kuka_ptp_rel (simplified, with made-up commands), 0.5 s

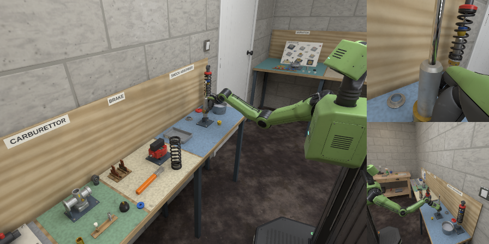R joints 46 26 69 -70 62, 717 -436 110, 46 13 -88, 43 -90 9, 28, tips 15 17 124, 14 75 125, 6 45 62, -10 43 56. Torso joints 577. Base. Camera 296 876 768, 36 -80 -48, -92 -40 -3

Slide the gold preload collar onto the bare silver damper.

PTP_REL {A1 -0.35, A2 0.08, A3 0.26, A4 0.01, A5 0.18}
GRIP(26.2)
SET_thumb({thumb_x -0.7, thumb_y -15.9, thumb_z 2.7})
SET_index({index_x -1.6, index_y 15.5, index_z 2.6})
